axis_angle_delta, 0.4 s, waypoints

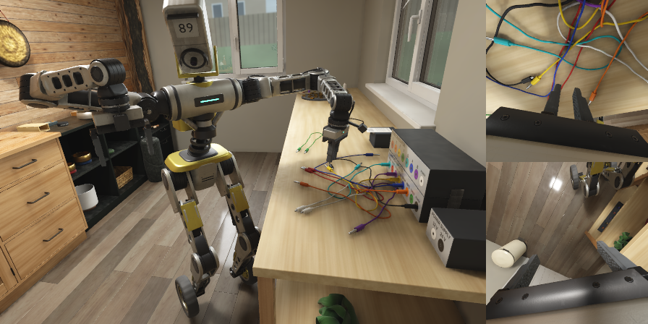R 314 -344 260, 0 0 -100, 0 100 0, 110. L 399 343 98, -11 -3 -99, 27 -96 0, 24. Base. Camera 1064 -433 507, -80 47 -38, 53 85 -6

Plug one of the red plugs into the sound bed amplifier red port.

right position: 0.0 0.0 0.0
left position: -9.5 -1.5 -3.0; rotation: -0.08 0.87 -0.49 25.1
base: 0.0 0.0 0.0
